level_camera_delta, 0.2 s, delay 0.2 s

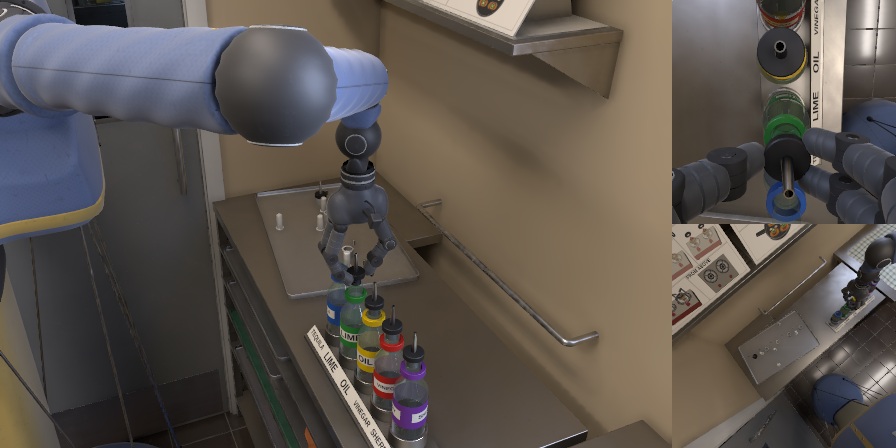R 36 688 1021, 0 100 0, -95 0 -30, 24, tips 0 -24 176, 15 23 178, -15 22 177. Base. Camera 919, 0 50 86, 100 0 0

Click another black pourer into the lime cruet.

R500510500500500500485t500522491i500480493m500483494 B500500500
